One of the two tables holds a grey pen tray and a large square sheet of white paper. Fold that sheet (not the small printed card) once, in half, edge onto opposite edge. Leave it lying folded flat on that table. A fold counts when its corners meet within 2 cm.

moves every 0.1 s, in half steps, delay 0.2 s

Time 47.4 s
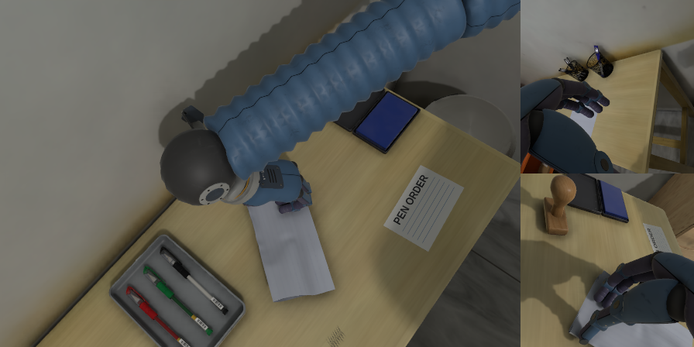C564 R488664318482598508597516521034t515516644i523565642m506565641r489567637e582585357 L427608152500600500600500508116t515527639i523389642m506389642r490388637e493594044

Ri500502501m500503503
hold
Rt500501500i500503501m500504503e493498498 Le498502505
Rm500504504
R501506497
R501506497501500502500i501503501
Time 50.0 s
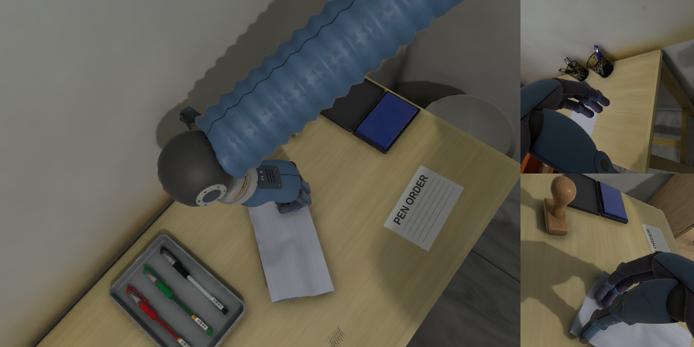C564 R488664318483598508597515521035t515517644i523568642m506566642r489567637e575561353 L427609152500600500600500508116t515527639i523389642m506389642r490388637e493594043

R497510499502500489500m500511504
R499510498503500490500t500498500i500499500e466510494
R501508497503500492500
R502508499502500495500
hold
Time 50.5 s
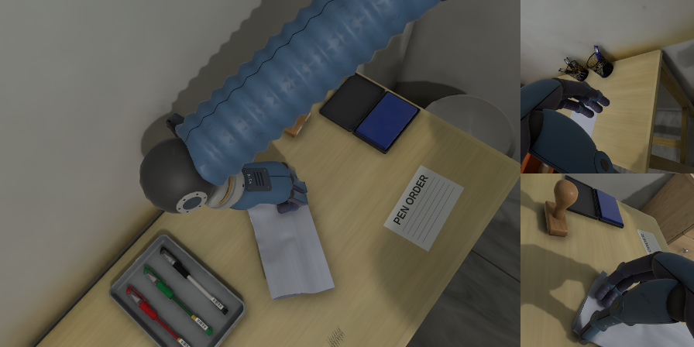C564 R487664318493599510598505521038t515516645i523569642m506568642r489569637e568561351 L427608152500600500600500508116t515527639i523389642m506389642r490388637e493593044

R504506499t500497500
R504504500499500503500
R506500500498500505500t500496499
R506496500498500507500m500511503
R506492500499500509500m500510503
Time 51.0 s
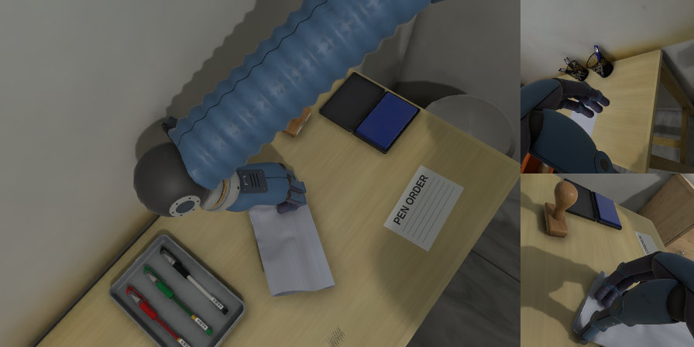C564 R487664318495599511598503521038t515516645i523568642m506568642r489569637e566560351 L427608152500600500600500508116t515527639i523389642m506389642r490388637e493593043

R506486500499500509500t500501500e516496502
R506482500499500509500m500504502e512478498
R506476498499500509500t500501500m500501500e511468496
R506468498500500511500m500493498e516468496
R506466500498500511500m500492497e518470495
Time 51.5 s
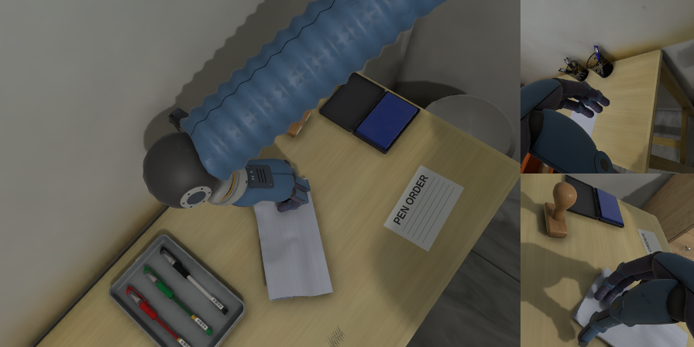C564 R487662318487599509597511521044t515514644i523568642m506578646r489569637e573558352 L427608152500600500600500508116t515527639i523389642m506389642r490388637e493594043

R506468500497500510500m500493497e516478496
R504472500e513488499
R504478500500500504500
hold
R501494497500500500500
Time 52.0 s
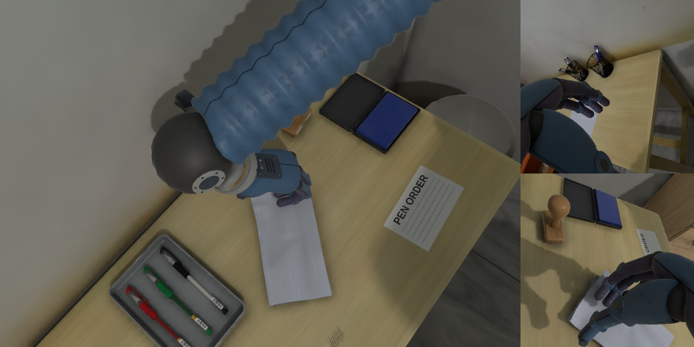C564 R488654318480598508596518521039t515514644i523568642m506569642r489569637e578550351 L427608152500600500600500509116t515527639i523389642m506389642r490388637e493594043

hold
hold
R511494500497504499500t500498500i500502500m500501500r500502500
R518492502495506493500
R521492505494506485500t500497500i500503500m500502500r500503500
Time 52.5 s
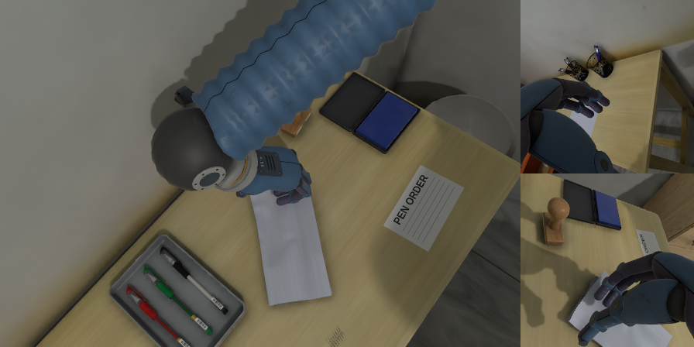C564 R488654318479598507596519521039t515514644i523568642m506569642r489569637e578550351 L427608152500600500600500508116t515527639i523389642m506389642r490388637e493594043

R524496508492506479500t500499500r500501500
R530502510493506481500t500498500i500502500m500502500r500502500
R531504509493504488500m500502500
R526504505495504493500
R516502502
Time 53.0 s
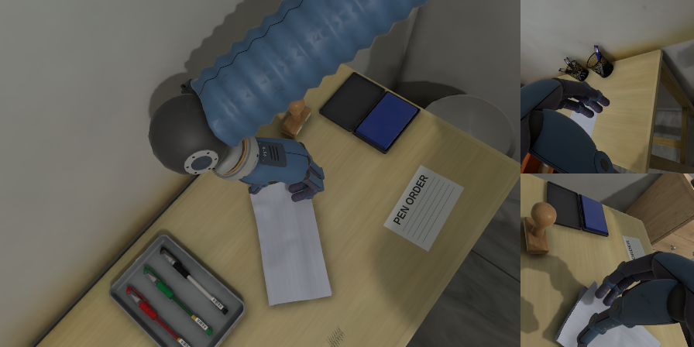C564 R494654320492600502599507514045t515511644i523572642m506571642r489572637e578550351 L427608152500600500600500508116t515527639i523389642m506389642r490388637e493594043

R509500501
hold
R502496499
hold
R502498499498500501500
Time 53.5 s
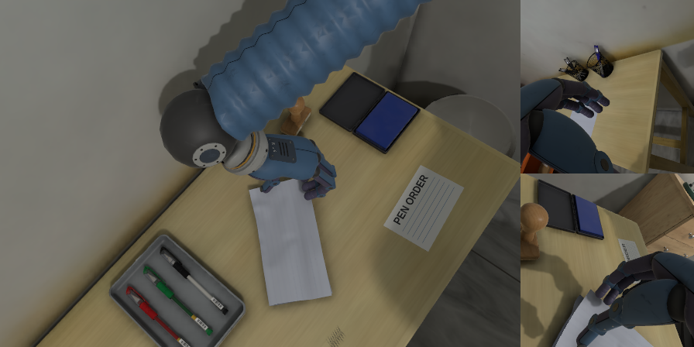C564 R497655321495600500599505512047t515510644i523572642m506573642r489573637e580549350 L427608152500600500600500508116t515527639i523389642m506389642r490388637e493594043

R499502498499500503500
R497508499
R499512498
R501512497
R501510497
R502510499
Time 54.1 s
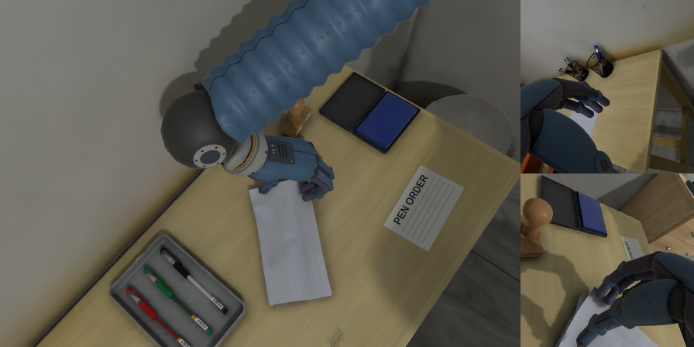C564 R497658321494600500599506512047t515510644i523572642m506573642r489573637e579551351 L427608152500600500600500508116t515527639i523389642m506389642r490388637e493594043

R504510499
R504510499
R502510499501500497500
R502510499
R502510499
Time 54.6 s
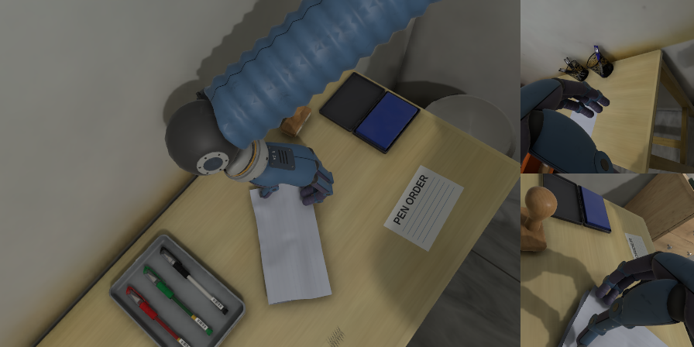C564 R497661321494600500599506512047t515510644i523572642m506573642r489573637e578554352 L427608152500600500600500508116t515527639i523389642m506389642r490388637e493594043

R502508499
R502506499
R501506497t500501500i500498500m500499500r500498500e493516503
R499506498t500505501r500496500
R499506498499502503500t501517501i499491498m500496499r500494500
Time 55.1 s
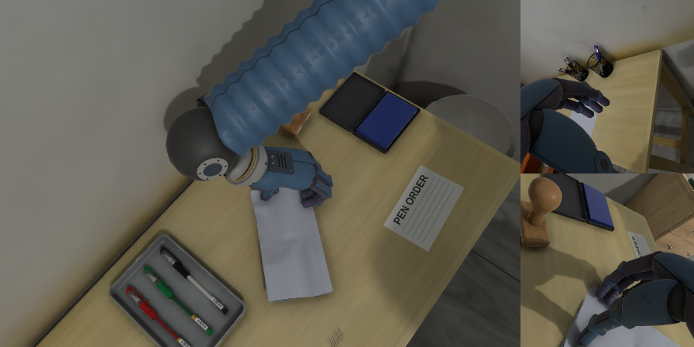C564 R497664321496600500599504512047t515510644i523572642m506572642r489573637e577557352 L427608152500600500600500508116t515527639i523389642m506389642r490388637e493594043

R497506499t501533501i498483496m500492498
R497506499499502503500t503546497i498478493m500488496r500497500
R499506498501504502500t503545495i498482494m500488497r500495500
R501508497500504500500t504535493i499487496m500488498r500493500
R499508498498504501500t502522495i499489499m500490500r500490500
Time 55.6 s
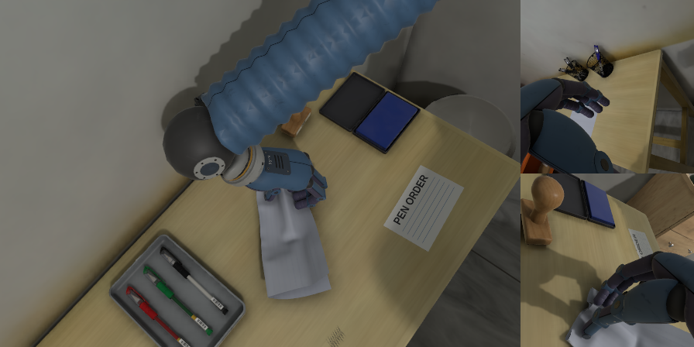C564 R495664320494600500599506511014t514530646i521556638m506564639r489567637e577557352 L427608152500600500600500509116t515527639i523389642m506389642r490388637e493594043

Rt502517497i499490500r500490500
Rt502507499i500495500m500497500r500495499
R503504497501500497500t501496500i500500501m500500501
R504500499501498497500t501484500i501508503m500506502r500503499
R506496498t501487500i501505503m500502502r500499500
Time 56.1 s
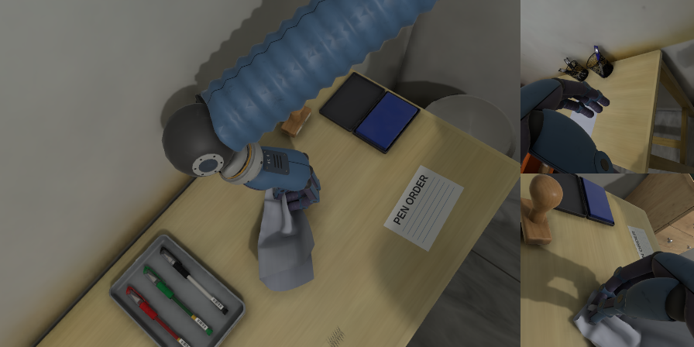C564 R495664321493600499599507508000t514539644i522552639m506555640r489558638e577558353 L427608152500600500600500508116t515527639i523389642m506389642r490388637e493594044

R508490499500496500500t500483500i501507502m500504502r500503500
R508484499i500501500m500500501r501500500
R508478499t500493500i500503500m500504500r500504500
R506474498500498500500t500495500i500506500m500506500r500506500
R504472499t500493500i500509500m500509500r500509500
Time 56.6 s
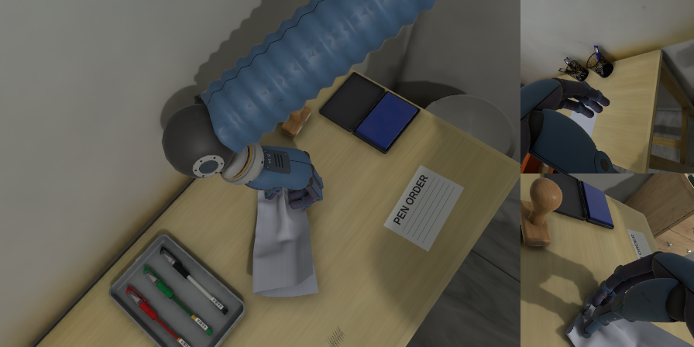C564 R495663321495600500599505511023t515522644i523560642m506559642r489560637e577556352 L427608152500600500600500509116t515527639i523389642m506389642r490388637e493594043

R504470499i500508500m500508500r500508500
R504468499501500502500
R504470499
R504480499499500503500
hold
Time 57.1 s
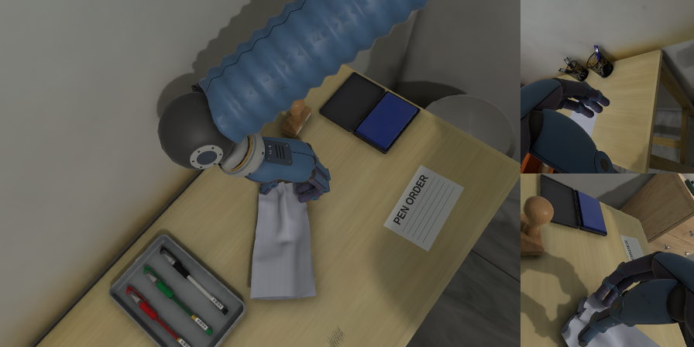C564 R496657321494600500599506511041t515513644i523569642m506570642r489570638e579551351 L427608152500600500600500508116t515527639i523389642m506389642r490388637e493594043

R502496499
hold
Rt500501500i500498500m500498500r500498500
R499500498502504499500t500503500m500499499r500497500
R497506497501506497500t501514501i499493498m500496499r500495500
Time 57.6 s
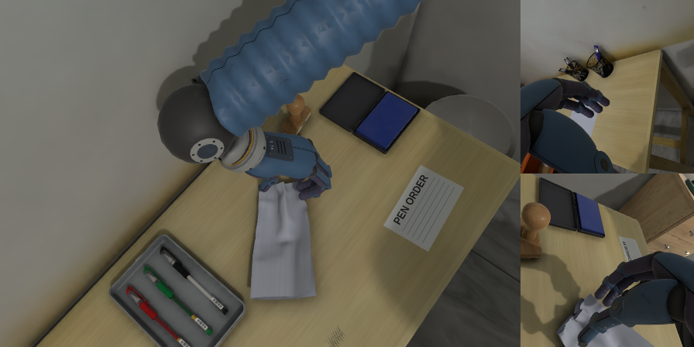C564 R496655321493600499599507511042t515513644i523570642m506570642r489571638e580549351 L427608152500600500600500508116t515527639i523389642m506389642r490388637e493594043

R496512495500506500500t500502500i500497500m500497500r500498500
R497514497t500502500i500498500m500499500r500498500
R499512498t500513500i499493499m500496499r500499500e489522504
R502510499t500499499i500499500m500499500e491518504
R502510499m500499501e491520504
